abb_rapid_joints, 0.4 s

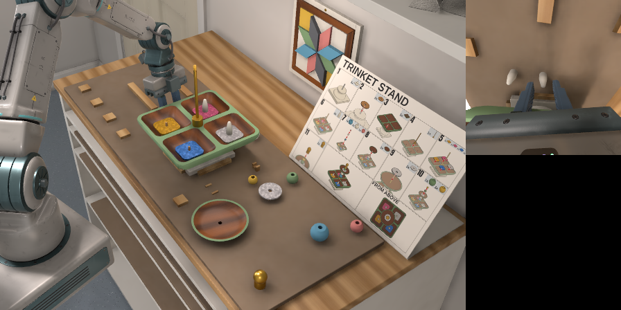R joints -34 45 -26 93 9 49 102, 590 105 60, -2 -21 -98, 100 -7 0, 32. Torso joints 563. Base. Camera -283 -845 995, 58 49 -65, 64 -77 0
MoveAbsJ [-34.0,44.9,-26.4,93.4,9.3,49.3,101.8], vmax, fine, tool0;
g_MoveTo 32.0;
Set_torso [563.4];
Set_base [0.0,0.0,0.0];

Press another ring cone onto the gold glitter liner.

MoveAbsJ [-33.6,45.9,-26.0,93.8,9.7,47.8,101.5], vmax, fine, tool0;
Set_base [0.1,0.0,0.0];
